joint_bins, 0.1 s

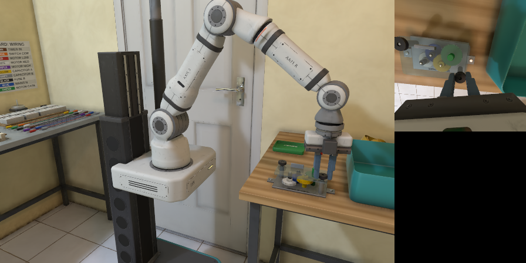R joints 4 27 102 1 51 -107, 584 -32 885, 0 1 -100, 98 22 0, 23. Torso joints 405. Base. Camera 594 -821 1236, -44 85 -29, 89 45 -2

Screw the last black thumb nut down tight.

128 128 128 128 128 171 0 128 128 128 128
